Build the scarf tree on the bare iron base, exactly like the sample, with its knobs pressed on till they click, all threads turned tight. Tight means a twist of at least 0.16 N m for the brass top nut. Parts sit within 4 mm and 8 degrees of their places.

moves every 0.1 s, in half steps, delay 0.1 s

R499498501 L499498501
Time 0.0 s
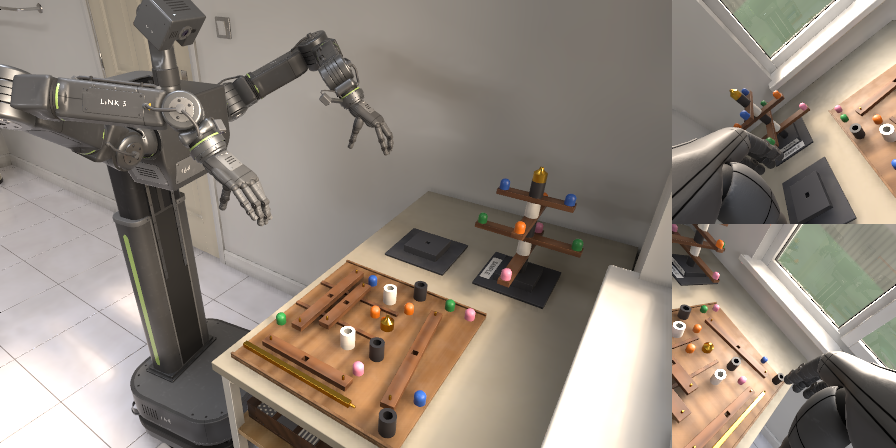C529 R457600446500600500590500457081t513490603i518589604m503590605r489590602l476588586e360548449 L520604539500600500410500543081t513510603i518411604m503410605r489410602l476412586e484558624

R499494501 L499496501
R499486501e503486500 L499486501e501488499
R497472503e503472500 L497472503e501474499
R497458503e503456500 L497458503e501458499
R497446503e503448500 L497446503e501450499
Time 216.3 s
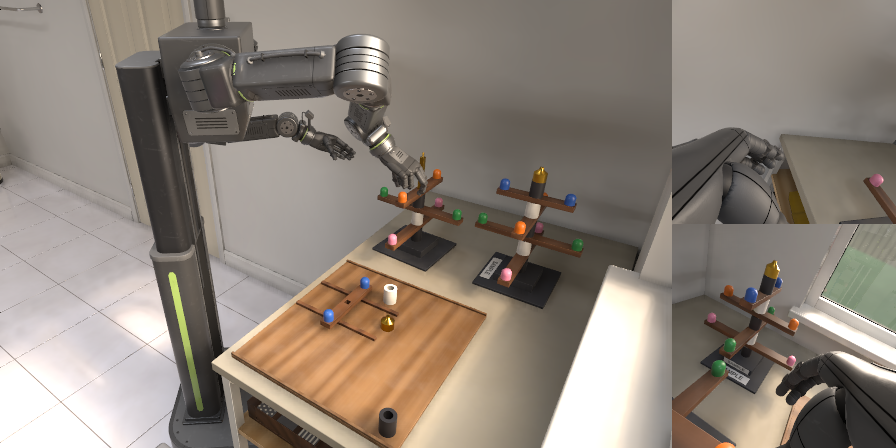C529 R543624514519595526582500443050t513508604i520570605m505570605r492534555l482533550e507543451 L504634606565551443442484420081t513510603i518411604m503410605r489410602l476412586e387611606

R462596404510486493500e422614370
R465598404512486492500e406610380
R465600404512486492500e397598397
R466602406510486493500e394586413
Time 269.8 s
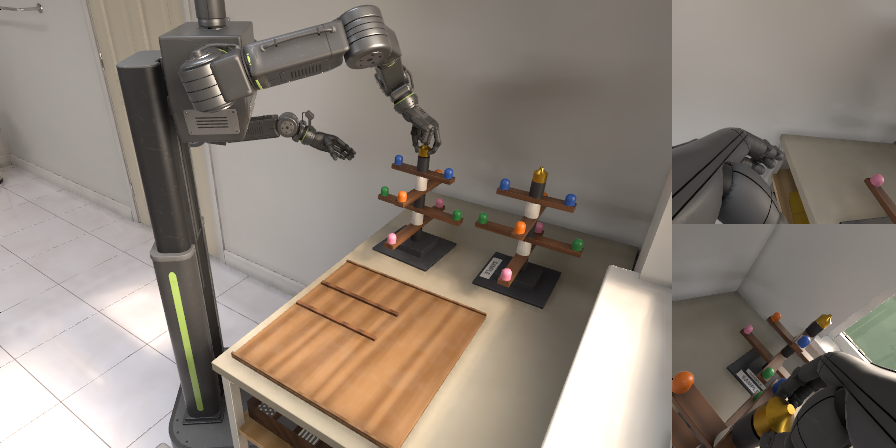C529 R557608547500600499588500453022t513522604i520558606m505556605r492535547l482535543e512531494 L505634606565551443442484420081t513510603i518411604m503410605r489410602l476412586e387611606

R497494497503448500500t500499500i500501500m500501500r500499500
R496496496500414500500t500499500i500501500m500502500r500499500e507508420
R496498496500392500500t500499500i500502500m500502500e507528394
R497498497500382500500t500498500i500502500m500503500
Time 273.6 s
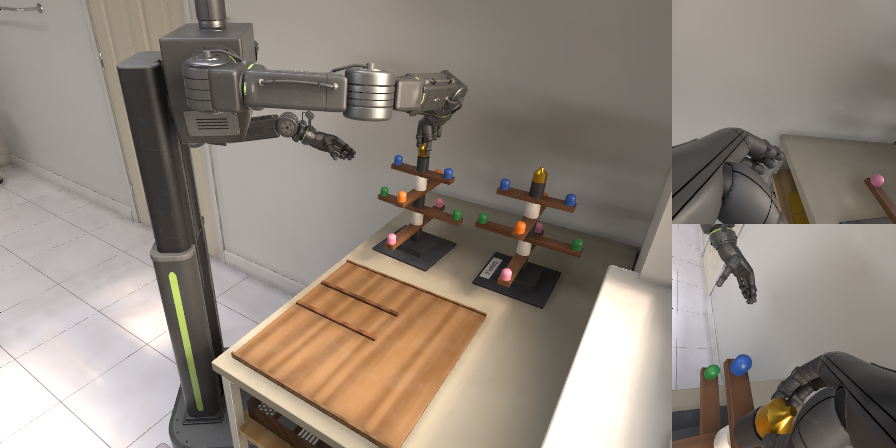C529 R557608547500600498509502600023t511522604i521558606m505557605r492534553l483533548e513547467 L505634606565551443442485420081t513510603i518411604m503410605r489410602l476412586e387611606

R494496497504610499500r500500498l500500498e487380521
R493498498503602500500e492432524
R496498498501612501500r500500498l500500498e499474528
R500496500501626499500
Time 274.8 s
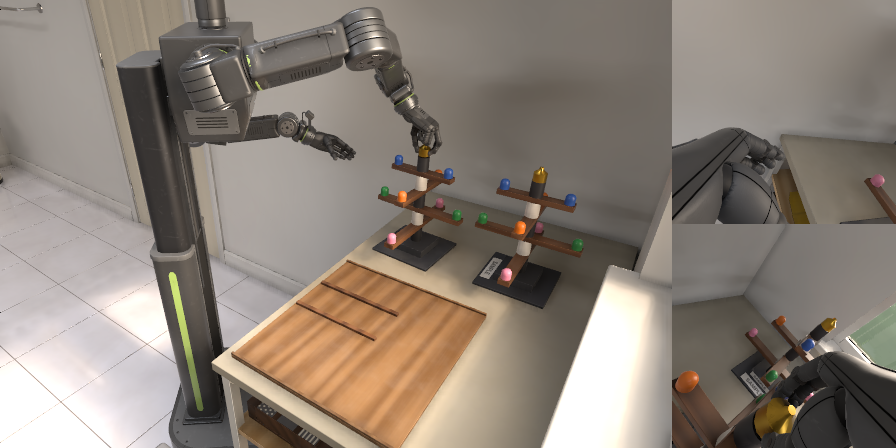C529 R557608548500600500588500453022t512522604i521558605m505557605r492534548l482534544e512532493 L505634606565551443442484420081t513510603i518411604m503410605r489410602l476412586e387611606

hold
hold
hold
hold
R497494497
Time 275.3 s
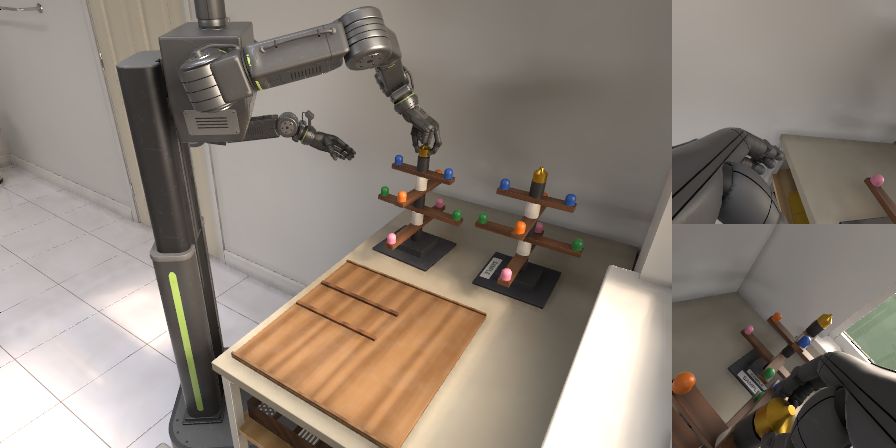C529 R557608547500600500588500453023t512522604i521558605m505557605r491535547l482535543e512532494 L505634606565551443442484420081t513510603i518411604m503410605r489410602l476412586e387611606

hold
R497494497
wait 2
R496494498500494500500t503511498i499493499m500496499
R496494498500480500500t500500499i500499500m500499500
R497494497500448500500t500499500i500501500m500501500
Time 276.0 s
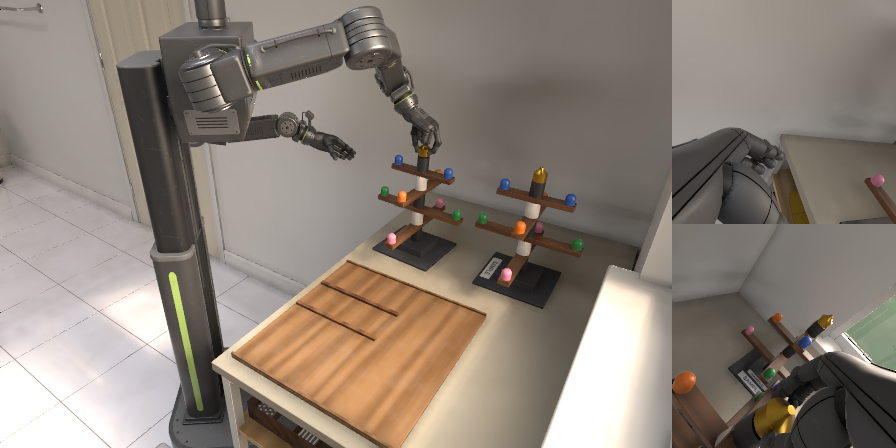C529 R557608547500600500590500456024t513521605i521559606m505557605r491535547l482535543e512531493 L505634606565551443442484420081t513510603i518411604m503410605r489410602l476412586e387611606

R497496497500414500500t499499500i500501500m500502500e507508420
R497496497500392500500t500499500i500502500m500503500e507528391
R496498496500382500500t500499500i500502500m500503500
R499500496500380500500t500496500i499504500m500504500r500499503l500500502
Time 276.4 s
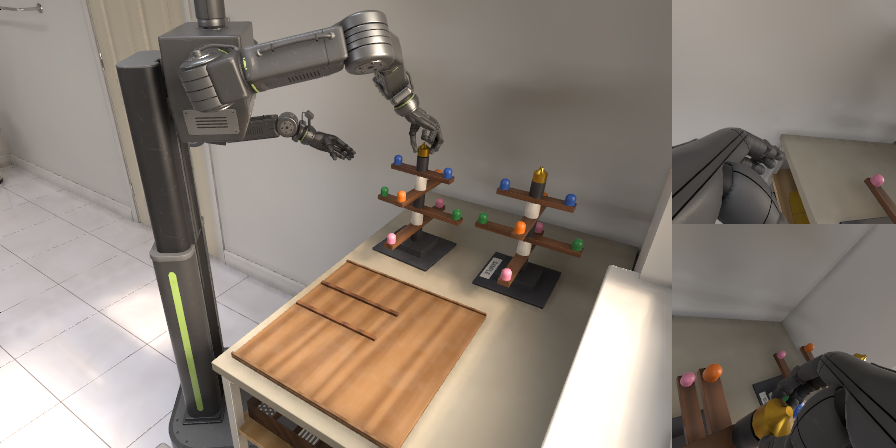C529 R557607547500600499600500510030t512519605i521561606m505561605r491535547l482535543e513534478 L504634606565551443442484420081t513510603i518411604m503410605r489410602l476412586e387611606

R497500497503378500500t500496500i499502500l500499503
R497500497503382500500t500497500i499501499r500499506l500498505e492510442
R499498499503386500500t500499500
R501496499501390499500l500500502
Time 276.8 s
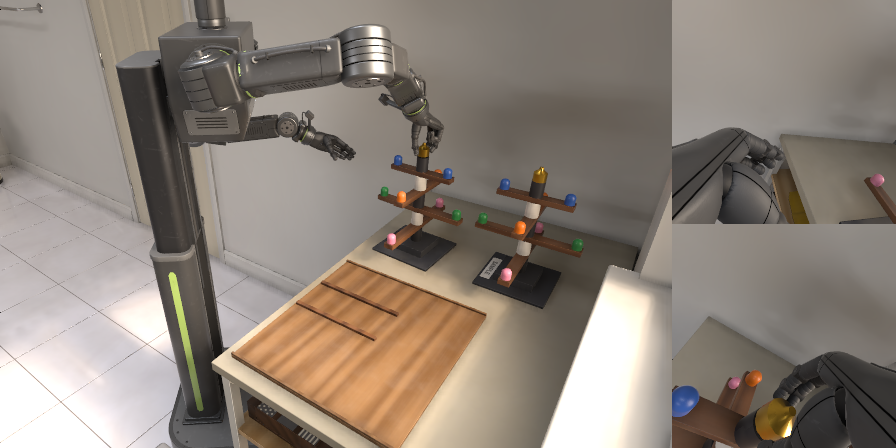C529 R556608547499600499570502572035t512515605i520563605m505563605r491534552l481533548e512536467 L505634606565551443442484420081t513510603i518411604m503410605r489410602l476412586e387611606

R501496499503390500500r500500502l501500501
R500498500503388500500r500500502l501500501
R499500499503382500500
R497500500503378500500l500500501e512568565
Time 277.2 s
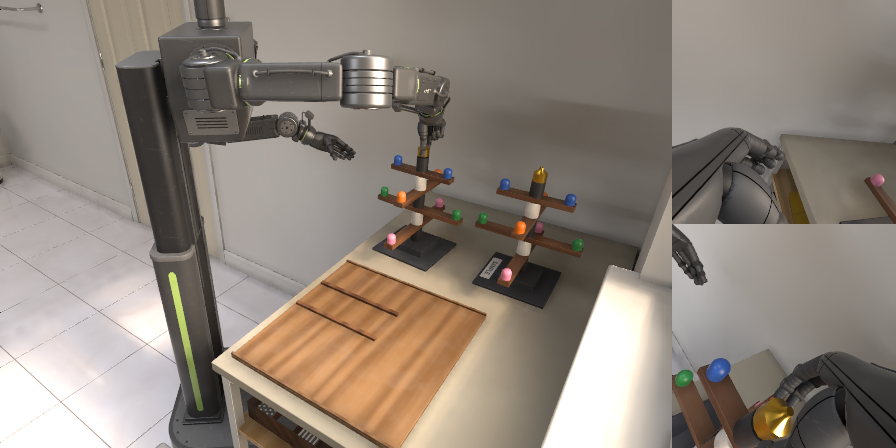C529 R557607547500600498512502599035t512515605i520563605m505563605r491534555l482533549e513550466 L505634606565551443442485420081t513510603i518411604m503410605r489410602l476412586e387611606

R496500501503378500500r500500501l500500501
R494498503504402502500e509522594
R494498503503440500500
hold
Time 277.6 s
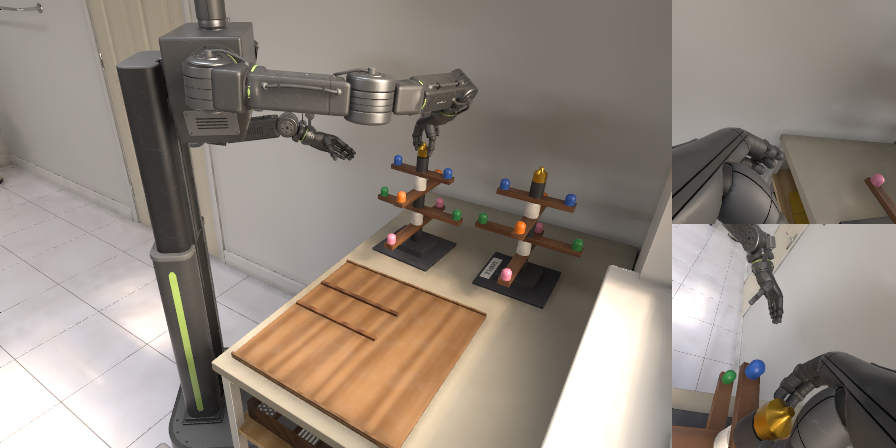C529 R557607547500600501455499589035t512515605i520563605m505563605r491534555l482533550e514556480 L505634606565551443442484420081t513510603i518411604m503410605r489410602l476412586e387611606

hold
R497498494
hold
Rt500504500i500497500m500497500
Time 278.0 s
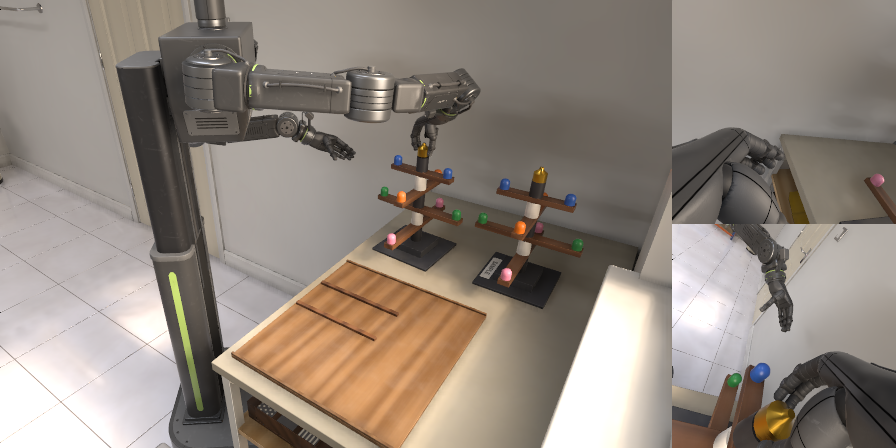C529 R557607547500600500452500588035t512515605i520563605m505563605r491534555l482533550e515556481 L504634606565551443442484420081t513510603i518411604m503410605r489410602l476412586e387611606

R499498499500504500500t500505500i500496500m500495500
R499500499500506500500t500505500
R499500499500508500500t500505500i500496500m500495500
R497500497500510500500t501500500i500496500m501500500
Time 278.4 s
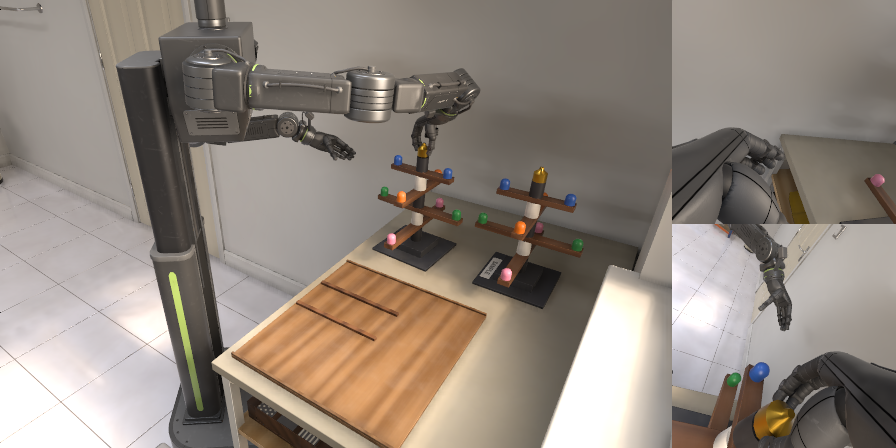C529 R557607547500600500455500589028t512519605i520560605m505559605r491534555l482533550e515556480 L505634606565551443442484420081t513510603i518411604m503410605r489410602l476412586e387611606

R497500497500510500500t501504499i500499500m500498499
R497500497500518500500t501513497i499496499m500495498r500500498l500500499
R499500499499556499500t502521494i499493498m499491497l501500498
R499498499499596499500t502521494i499490498m500490497r500500497e491460418
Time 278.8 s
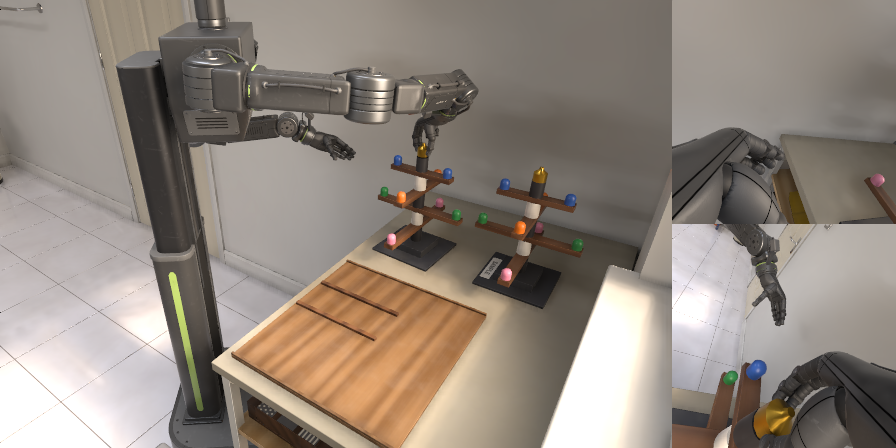C529 R557608547500600499467501594024t512522604i520559605m505558605r491534554l482533549e514555476 L505634606565551443442484420081t513510603i518411604m503410605r489410602l476412586e387611606

R497496497499624499500i498489497m500490497l501501498
R496496498501632499500i498488497r500500498l501500498e486392453
R494496500504622499500t503519494r500500498
R494496500504608499500r500500498l500500498
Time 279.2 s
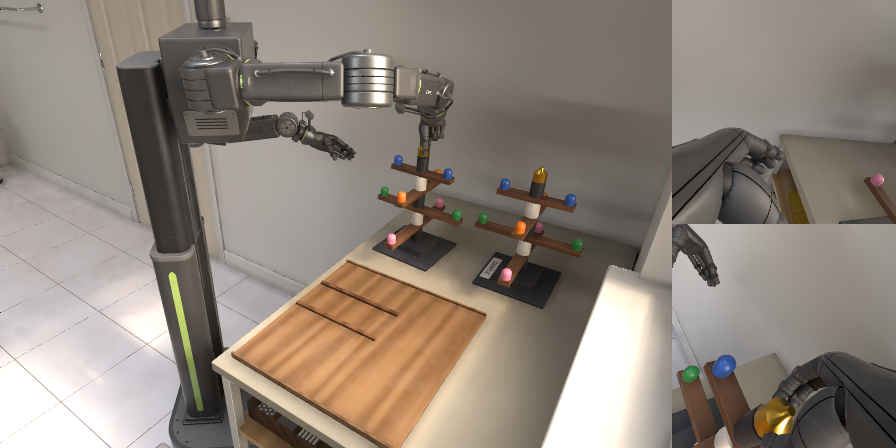C529 R557608547500600498538502592023t512522604i520558605m505557605r492534552l483533547e512540466 L504634606565551443442485420081t513510603i518411604m503410605r489410602l476412586e387611606

R493498498503598500500e491420534
R496498498503608500500i498489497r500500498l500500498e499474528
R499496499501624499500
R501496501502638496500r500501498l500501498
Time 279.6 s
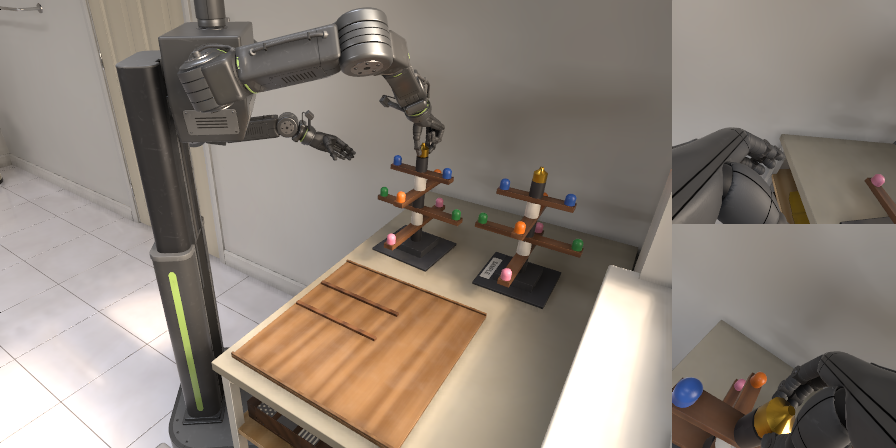C529 R556608547499600499580502560023t512522604i520558605m505557605r492533550l482533545e511530470 L504634606565551443442484420081t513510603i518411604m503410605r489410602l476412586e387611606

R501496501502644496500
R499496501500644497500
R497496500499636499500e497498616
R494496500499596499500t504519494r500501499l500501499
